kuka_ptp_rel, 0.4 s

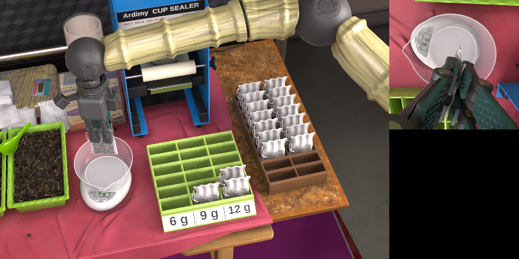R joints 112 21 63 68 116 83 16, 916 -104 169, 0 0 -100, 42 -91 0, 5. Torso joints 423. Base. Camera 235 639 1274, 34 -58 -74, -87 -48 -2

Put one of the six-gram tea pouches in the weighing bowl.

PTP_REL {A1 -0.80, A2 -0.09, A3 -0.18, A4 -0.32, A5 -0.17, A6 -0.61, A7 0.25}
GRIP(2.1)
